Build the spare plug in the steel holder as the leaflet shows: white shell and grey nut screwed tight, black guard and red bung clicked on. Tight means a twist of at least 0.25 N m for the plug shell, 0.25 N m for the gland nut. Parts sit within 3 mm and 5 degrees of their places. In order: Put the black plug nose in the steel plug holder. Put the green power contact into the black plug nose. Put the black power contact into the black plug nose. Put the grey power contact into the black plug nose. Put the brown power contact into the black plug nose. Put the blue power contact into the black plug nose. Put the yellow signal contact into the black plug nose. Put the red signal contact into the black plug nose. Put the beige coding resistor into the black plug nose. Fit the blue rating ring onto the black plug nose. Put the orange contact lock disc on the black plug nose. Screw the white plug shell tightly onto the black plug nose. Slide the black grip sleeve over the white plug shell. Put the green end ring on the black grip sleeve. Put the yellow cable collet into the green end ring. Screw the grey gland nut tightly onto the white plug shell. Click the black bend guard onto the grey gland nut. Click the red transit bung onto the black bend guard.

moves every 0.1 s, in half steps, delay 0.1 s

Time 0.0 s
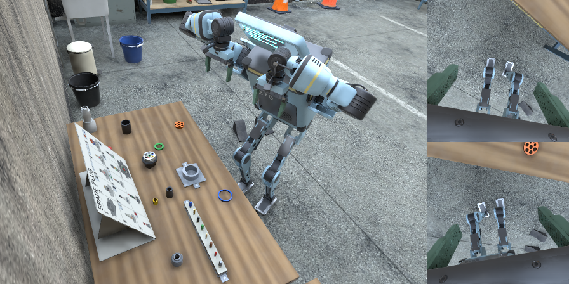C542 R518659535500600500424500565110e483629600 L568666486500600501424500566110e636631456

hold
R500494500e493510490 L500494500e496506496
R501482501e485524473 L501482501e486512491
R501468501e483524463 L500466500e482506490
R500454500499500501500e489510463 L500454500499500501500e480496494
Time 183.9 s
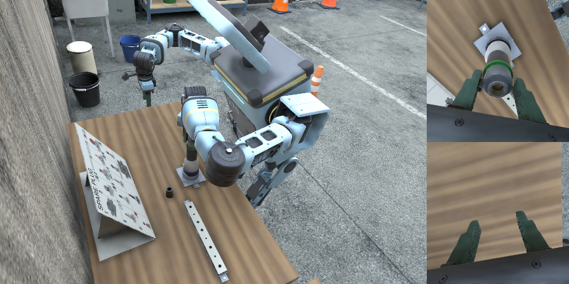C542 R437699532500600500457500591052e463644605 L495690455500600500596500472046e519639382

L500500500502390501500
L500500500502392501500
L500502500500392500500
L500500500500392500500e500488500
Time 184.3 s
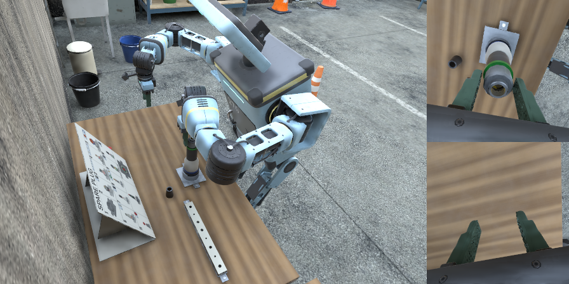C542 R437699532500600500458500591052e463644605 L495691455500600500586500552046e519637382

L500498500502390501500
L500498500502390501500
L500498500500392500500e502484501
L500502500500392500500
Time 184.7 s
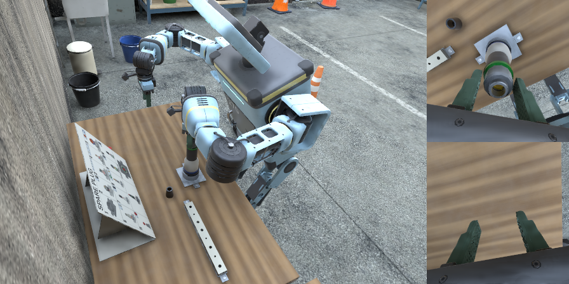C542 R437699532500600500457500590052e463644605 L495690455500600500520500598046e519635382

L500500500500390500500
L500500500502390501500
L500500500502392501500e504484500
L500500500500392500500
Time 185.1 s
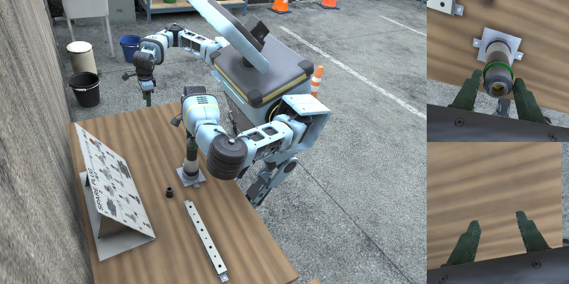C542 R437699532500600500457500591052e463644605 L495690455500600500442500581046e520632382

L500500500500392500500
L500502500502398501500
L500500500502436501500
L500500500500478500500
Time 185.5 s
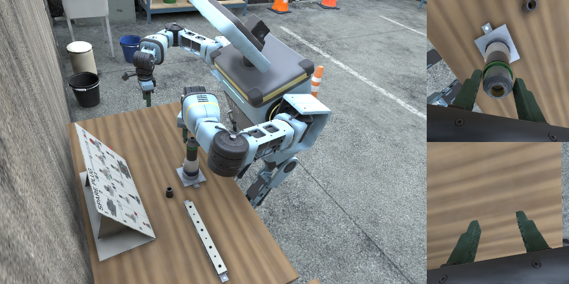C542 R437699532500600500457500591052e463644605 L495690455500600500401500515046e520630382

hold
L500500500500500500460
L500500500500500500460
L500500500500500500460e503490499
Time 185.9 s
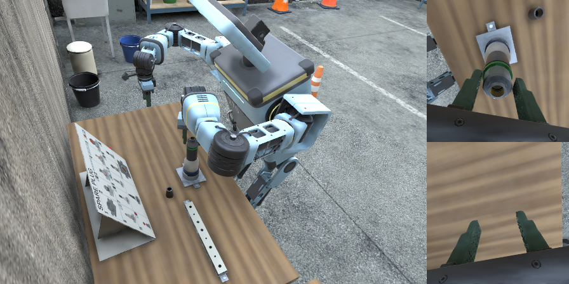C542 R437699532500600500457500591052e463644605 L495690455500600500400500505043e520629382

L500500500500500500490e503490499
L500500500500508500490e500498500
L500500500500546500490
L500500500500588500500
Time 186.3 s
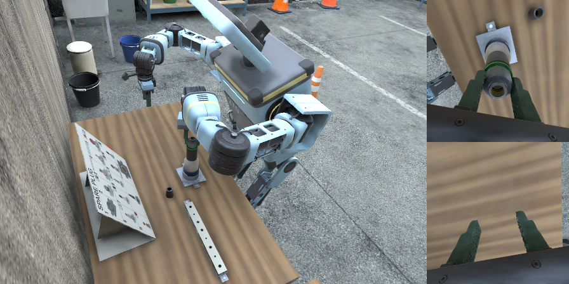C542 R437699532500600500457500591052e463644605 L495690455500600500400500507037e520628383

L500500500498606499500
L500500500498608499500
L500500500498608499500e498508499
L501500498498608499500
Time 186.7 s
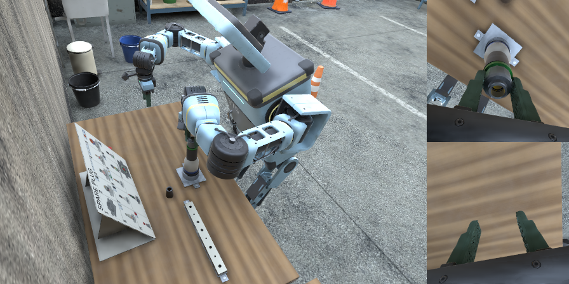C542 R437699532500600500457500591052e463644605 L495691455500600500430500572037e520632382

L501500498498608499500
L501500498498610499500
L501500498497610501500e497508503
L501500498496608500500
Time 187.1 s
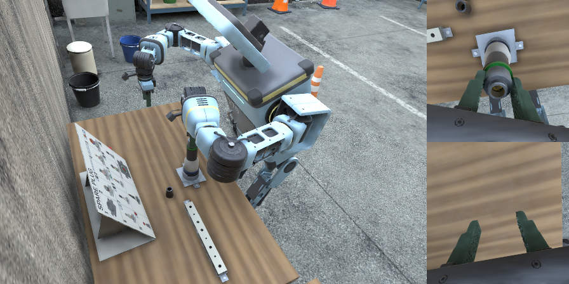C542 R437699532500600500457500591052e463644605 L495691455500600501505499600037e520635382

L501500498496608500500
L501500498496610500500e497504503
L499500497497610501500
L499500497497608501500
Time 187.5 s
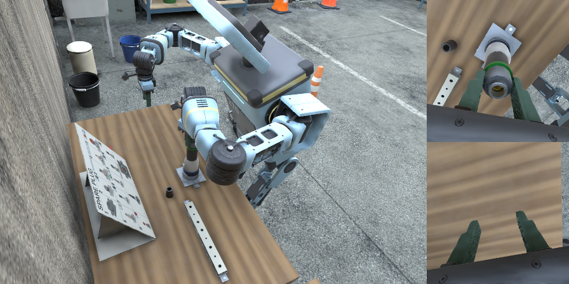C542 R437699532500600500457500591052e463644605 L495691455500600501576499564037e519637382

L499500497497610501500
L498500499497610503500e497502503
L498500499497608503500
L498500499497608501500
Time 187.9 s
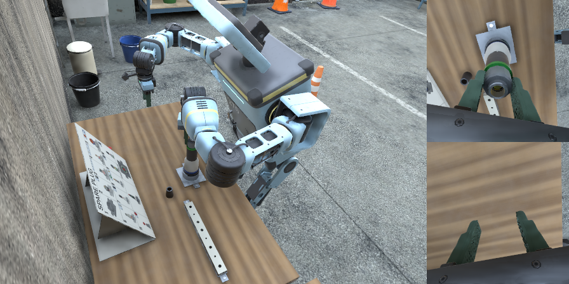C542 R437699532500600500457500591052e463644605 L495691455501600501599499488037e519639382

L498500499497610501500
L498500499499610502500e500502500
L501500498499610502500
L500500500499608502500
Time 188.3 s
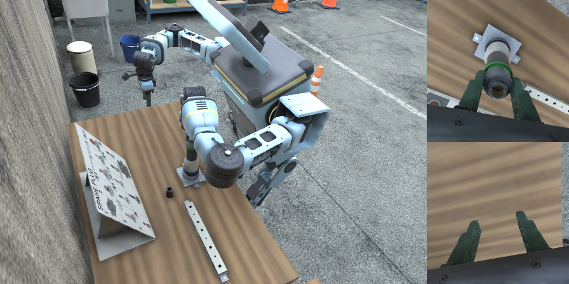C542 R437699532500600500457500590052e463644605 L495691455501600500558500419037e519641382

L498500499499608502500
L498500499499610502500e500504500
L498500499499610502500
L500500500499608502500
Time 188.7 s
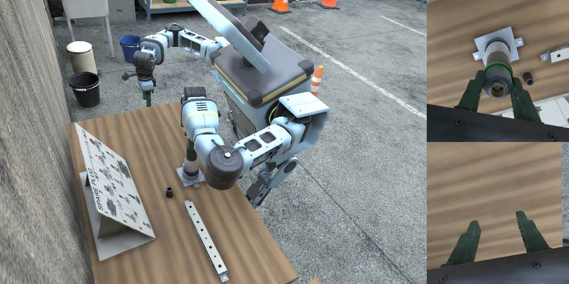C542 R437699532500600500457500591052e463644605 L495691455501600500480501402037e519643382

L500500500499608502500
L498500499498602499500e499502502
L498500499498564499500
hold
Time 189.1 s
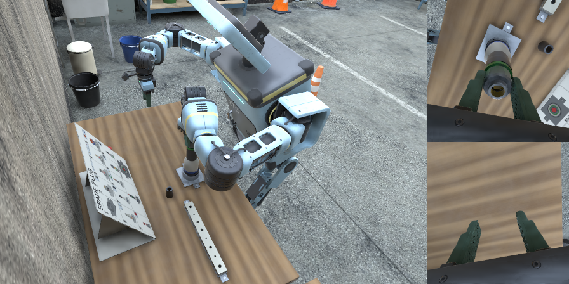C542 R437699532500600500457500591052e463644605 L495691455500600500416501446037e518644382

L500500500499504502500
hold
hold
L498500499500500500510
